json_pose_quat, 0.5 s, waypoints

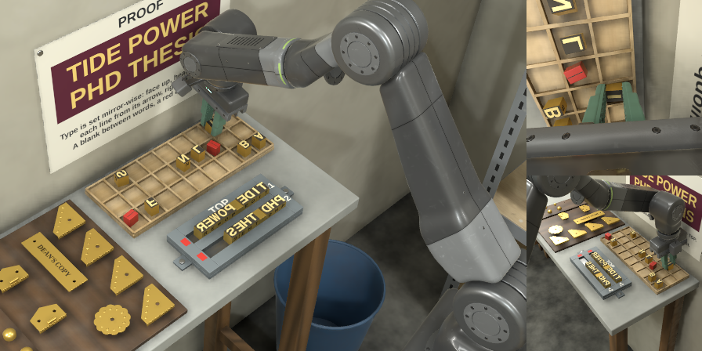R 685 -95 32, 14 -2 -99, 97 -20 14, 20. Camera -40 883 1149, 37 -60 -71, -80 -59 8
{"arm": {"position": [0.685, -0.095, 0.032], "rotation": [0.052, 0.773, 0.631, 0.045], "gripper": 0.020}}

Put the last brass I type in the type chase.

{"arm": {"position": [0.667, -0.075, 0.064], "rotation": [0.053, 0.771, 0.633, 0.046], "gripper": 0.000}}
